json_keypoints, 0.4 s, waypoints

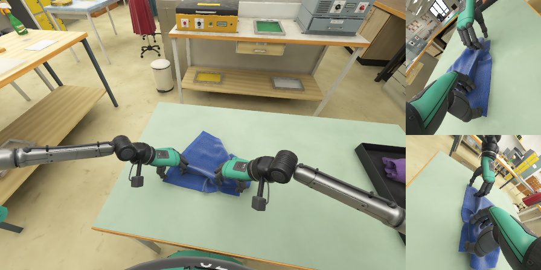R 359 -34 842, 1 2 -100, 37 93 2, 46, tips 15 17 124, 21 78 125, 4 77 125, -12 78 121, -28 80 109. L 384 167 821, 1 -3 -100, -47 88 -3, 46, tips 15 -16 124, 21 -77 125, 4 -78 125, -12 -77 122, -28 -79 109. Base. Head 9 46. Camera 101 12 1382, 65 10 -75, 15 -99 -1
{"right": {"points": [357.7, -36.1, 962.5, 346.4, -64.6, 841.9, 370.7, -3.5, 843.1], "thumb": [14.7, 16.7, 124.1], "index": [21.4, 77.5, 125.0], "middle": [4.1, 77.4, 125.3], "ring": [-12.3, 78.3, 121.5], "little": [-27.5, 80.1, 109.5]}, "left": {"points": [382.0, 170.3, 940.9, 367.9, 196.0, 819.9, 399.4, 137.5, 822.0], "thumb": [14.9, -16.3, 124.1], "index": [20.8, -77.3, 125.2], "middle": [4.4, -78.0, 124.9], "ring": [-12.4, -77.5, 121.5], "little": [-27.6, -79.3, 108.9]}, "base": [0.0, 0.0, 0.000], "head": [0.150, 0.801]}

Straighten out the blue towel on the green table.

{"right": {"points": [357.7, -36.1, 962.4, 346.3, -64.6, 841.8, 370.7, -3.3, 843.0], "thumb": [14.8, 16.6, 124.1], "index": [20.6, 78.2, 124.8], "middle": [3.5, 78.0, 125.4], "ring": [-12.3, 78.1, 121.4], "little": [-27.6, 80.2, 109.4]}, "left": {"points": [381.9, 169.9, 934.8, 367.9, 195.0, 813.8, 398.8, 137.7, 815.9], "thumb": [14.8, -17.7, 124.1], "index": [20.8, -75.7, 125.2], "middle": [4.4, -76.3, 124.9], "ring": [-12.4, -76.1, 121.5], "little": [-27.6, -77.4, 108.9]}, "base": [-0.1, 0.0, 0.000]}
